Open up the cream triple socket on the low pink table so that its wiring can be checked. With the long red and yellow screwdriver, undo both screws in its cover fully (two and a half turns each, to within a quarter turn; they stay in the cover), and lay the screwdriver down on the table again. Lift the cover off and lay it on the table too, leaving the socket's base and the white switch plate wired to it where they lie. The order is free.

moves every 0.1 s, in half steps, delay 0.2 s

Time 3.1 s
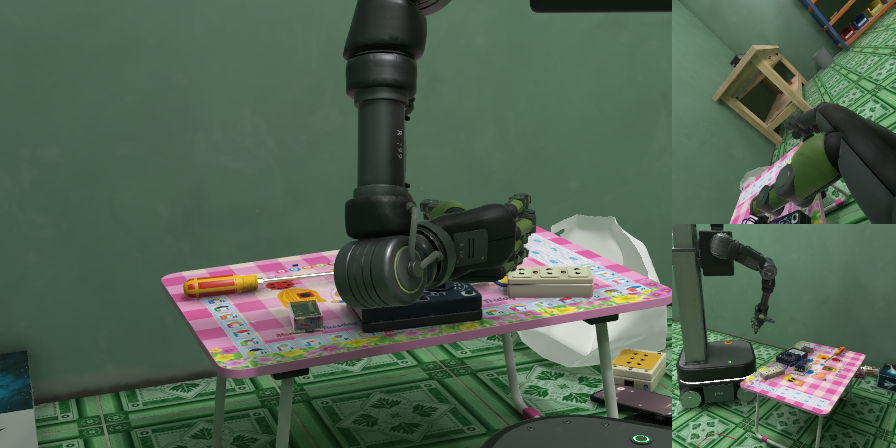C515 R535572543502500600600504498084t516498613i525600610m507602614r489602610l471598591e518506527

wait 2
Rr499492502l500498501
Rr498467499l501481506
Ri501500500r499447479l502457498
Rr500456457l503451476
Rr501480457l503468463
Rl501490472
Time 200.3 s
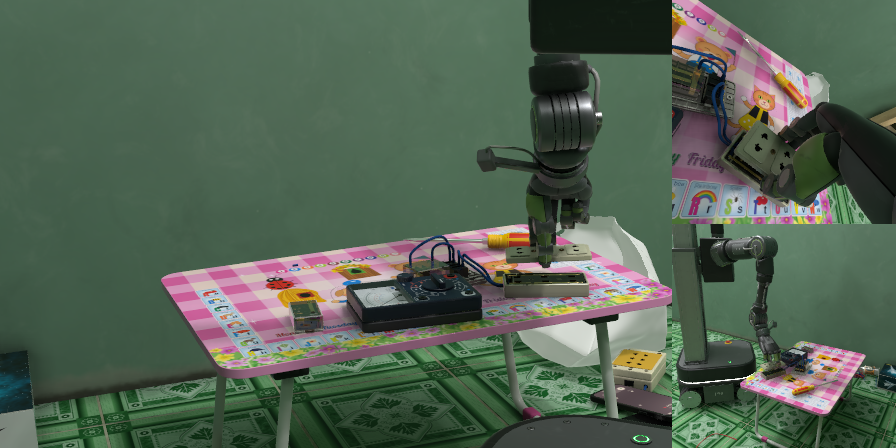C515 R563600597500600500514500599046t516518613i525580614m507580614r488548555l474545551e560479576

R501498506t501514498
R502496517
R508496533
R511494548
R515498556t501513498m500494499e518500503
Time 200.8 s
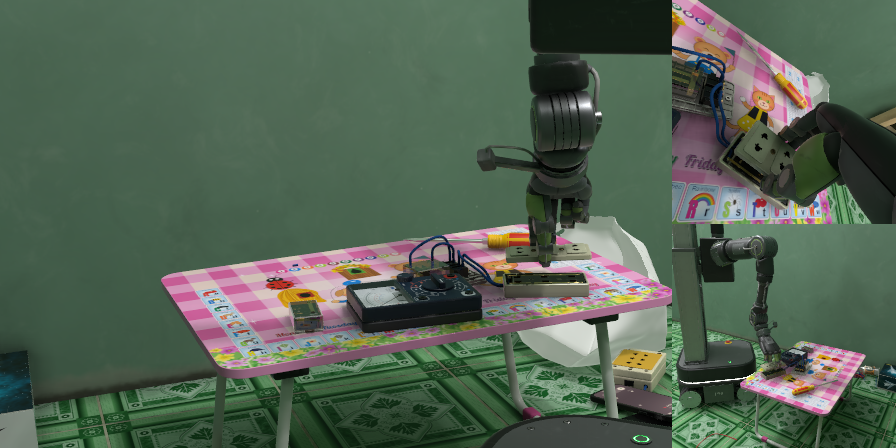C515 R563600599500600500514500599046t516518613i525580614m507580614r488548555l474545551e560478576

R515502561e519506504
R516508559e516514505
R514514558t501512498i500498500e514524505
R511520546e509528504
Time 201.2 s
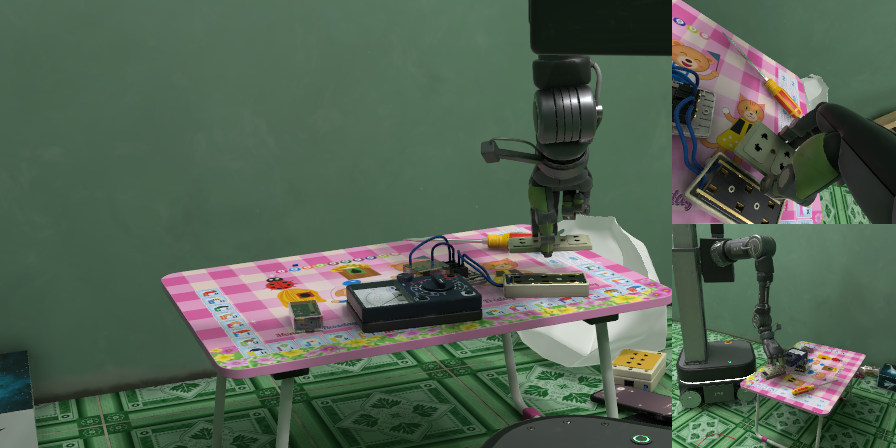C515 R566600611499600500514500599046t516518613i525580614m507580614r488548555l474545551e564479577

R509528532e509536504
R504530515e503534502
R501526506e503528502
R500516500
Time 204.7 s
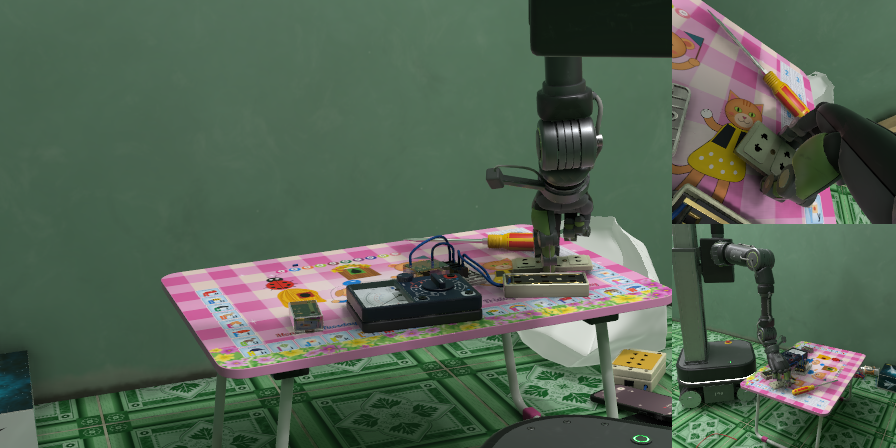C515 R568611619500600500514500599048t516516613i526580614m506580614r488548555l474545551e565490578

Rt500498500i500503500m500503500
Rt500493500i500509499m500508500r500499502l500500502
Rt500494500i500507499l500499503
Rt500496500r500499505l500498503
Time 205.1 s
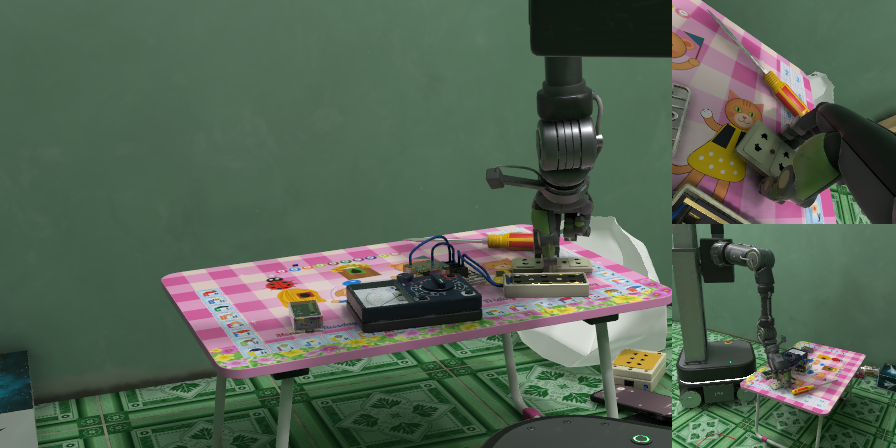C515 R568611619500600500514500599053t516515613i526584614m507584614r488548555l474545551e565490578

Rr500499503l500499504
Rr500500502
Rr500500504l500500503
hold
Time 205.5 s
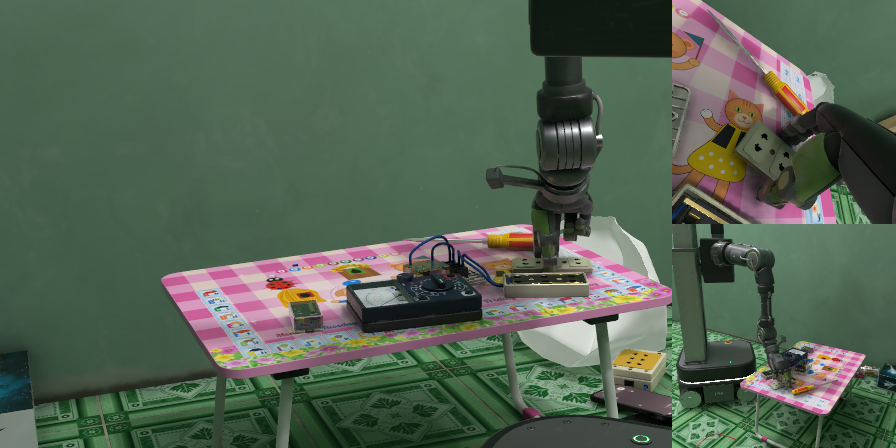C515 R568611619500600500514500599064t516510613i526590613m507590614r488547560l474544555e565490578

hold
hold
hold
hold
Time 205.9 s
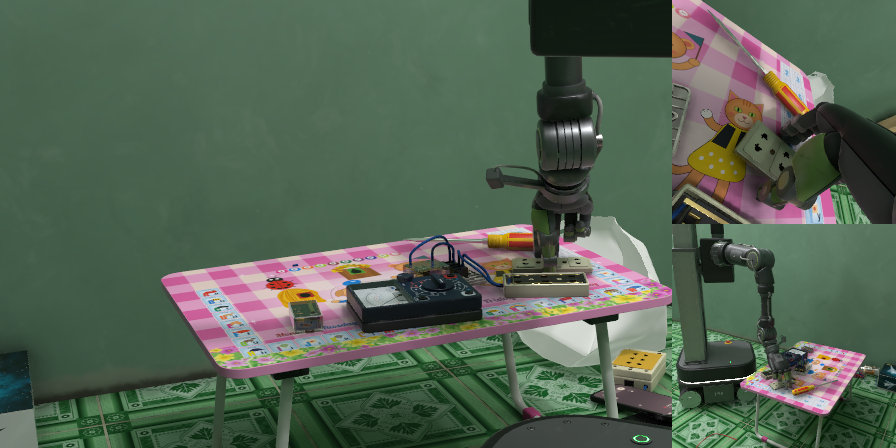C515 R568611619500600500514500599064t516510613i526590613m507590614r488547563l474544558e565490578

hold
R498480499
R497460500501500498500
R495436504506500499500
R492424507510500500500
R488418513517500500500
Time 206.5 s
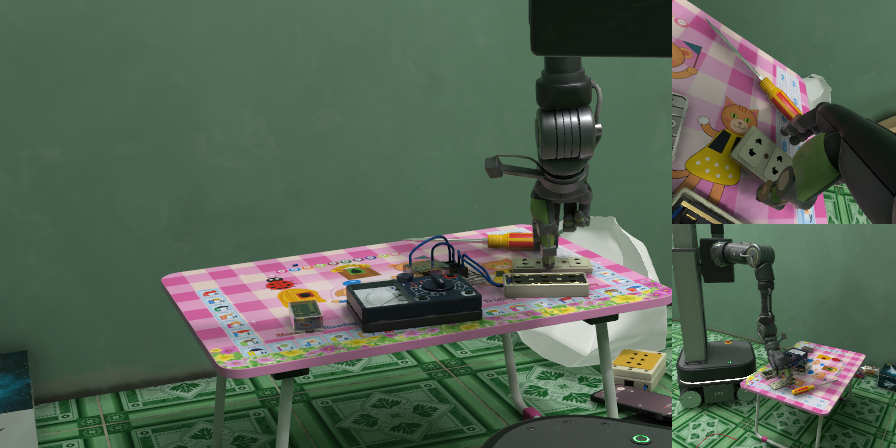C515 R568604620500600501514499599064t516510613i526590613m507590614r488547563l474544558e565484578

R481420518524500501500
R477422525533500502500
R474424528538500503500
R470426530539500501500
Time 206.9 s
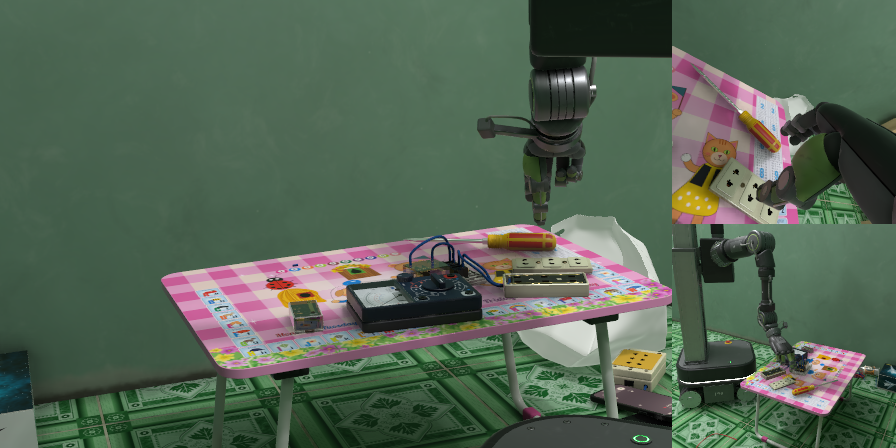C515 R564588624499598517514483598064t516510613i526590613m507590614r488547563l474544558e562472576

R470430530539500501500
R475442524533500502500
R482458517524500501500
R490476510513500500500
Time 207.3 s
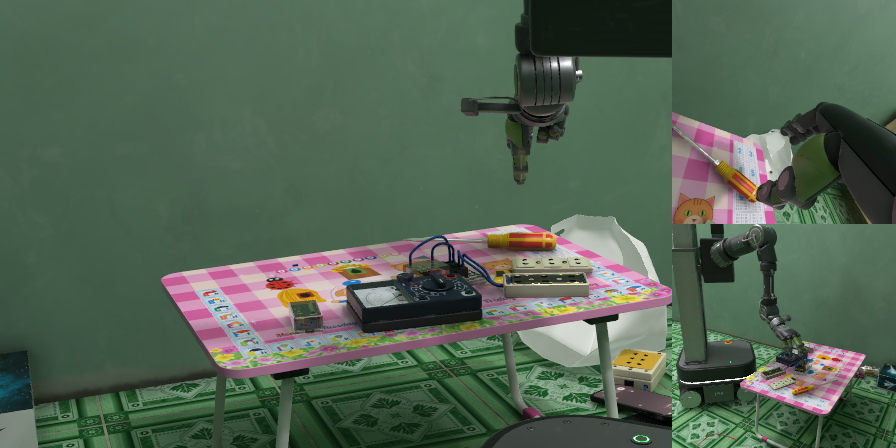C515 R559574630498591542514459590064t516510613i526590613m507590614r488547563l474544558e559468574

R495490504
R498498499502500501500
hold
hold
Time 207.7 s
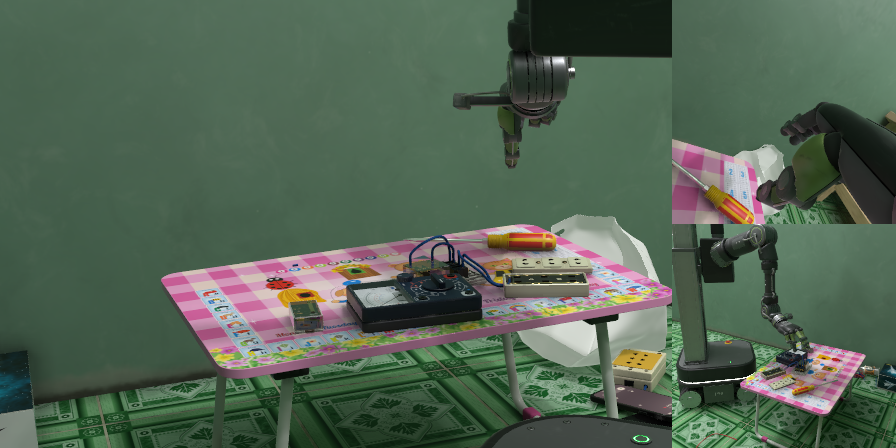C515 R558571632498588547514454588064t516510613i526590613m507590614r488547563l474544558e558468573

R500498500
hold
hold
hold
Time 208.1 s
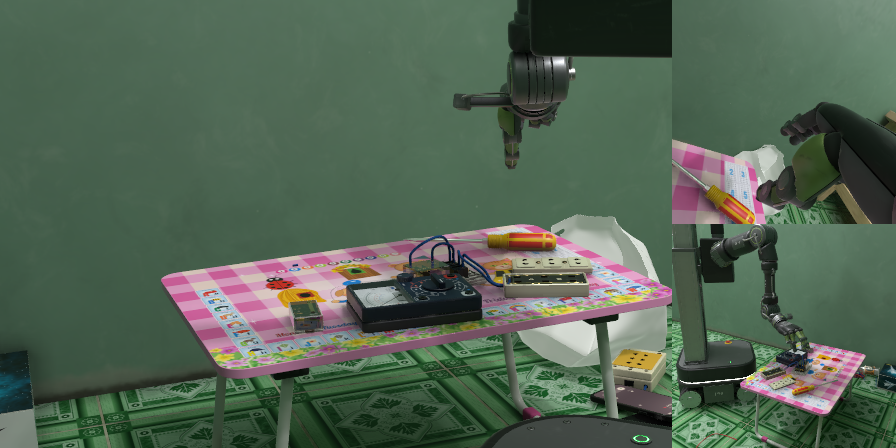C515 R558571632498588547514454587064t516510613i526590613m507590614r488547563l474544558e558468573

hold
hold
hold
hold
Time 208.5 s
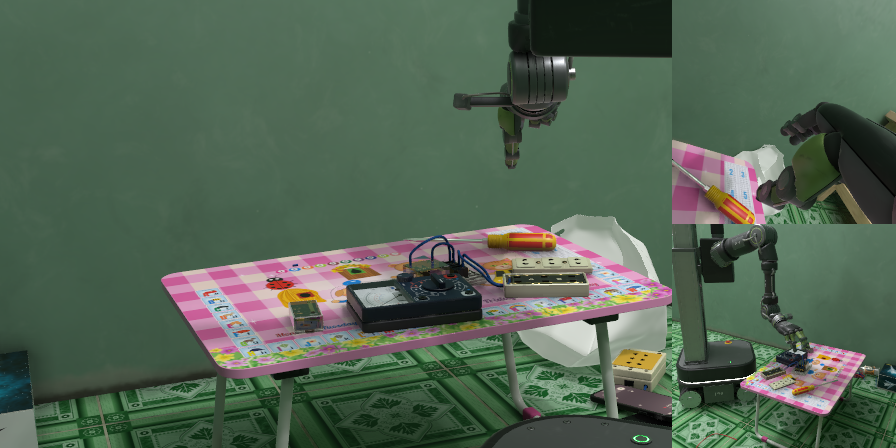C515 R558571632498588547514454587064t516510613i526590613m507590614r488547563l474544558e558468573

done
